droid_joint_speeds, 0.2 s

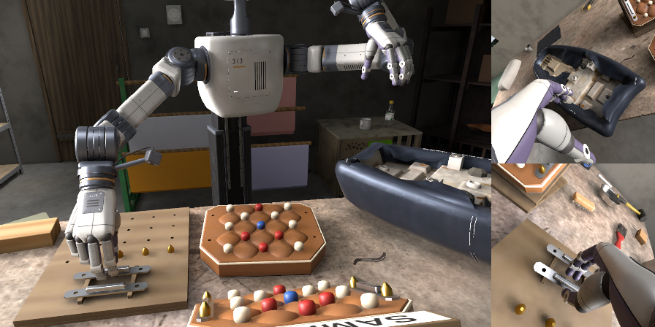R joints 49 47 -26 64 44 -67 12, 679 -513 45, 0 0 -100, 97 -25 0, 21, tips 15 29 124, 23 64 125, 6 65 125, -10 40 66, -21 39 59. L joints 92 45 -59 111 69 -102 56, 541 188 311, 0 0 -100, -100 0 0, 96, tips 15 12 123, 21 -106 124, 4 -106 125, -13 -107 122, -28 -104 102. Torso joints 695. Base. Camera 1253 -477 436, -86 35 -36, 38 92 -2

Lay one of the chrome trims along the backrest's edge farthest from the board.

[-0.02, -0.01, 0.00, -0.01, 0.00, 0.02, 0.00, 0.78, 0.000, 0.000, 0.000, 0.000, 0.000, 0.000, 0.000, 0.000, 0.000, 0.000, 0.000, 0.000, 0.000, 0.000, 0.000, 0.00, 0.00, 0.00, 0.00, 0.00, 0.00, 0.00, 0.00, 0.000, 0.000, 0.000, 0.000, 0.000, 0.000, 0.000, 0.000, 0.000, 0.000, 0.000, 0.000, 0.000, 0.000, 0.000, 0.000, 0.000, 0.000, 0.00]
